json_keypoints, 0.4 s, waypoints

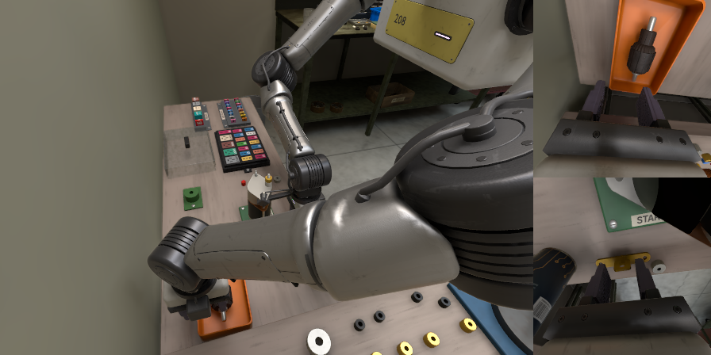R 332 98 43, 0 0 -100, 1 -100 0, 40. L 589 264 101, 0 0 -100, -100 4 0, 50. Base. Camera 542 468 591, -21 -69 -69, -96 27 3
{"right": {"points": [331.5, 97.9, 163.5, 331.4, 128.3, 43.6, 332.3, 68.5, 43.4]}, "left": {"points": [589.1, 264.3, 221.3, 553.8, 265.7, 101.3, 624.2, 262.8, 101.2]}, "base": [0.0, 0.0, 0.000]}

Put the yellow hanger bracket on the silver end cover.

{"right": {"points": [330.5, 97.3, 141.3, 330.6, 125.6, 21.4, 330.8, 69.8, 21.2]}, "left": {"points": [589.3, 264.4, 221.6, 554.0, 265.8, 101.6, 624.3, 263.0, 101.6]}}
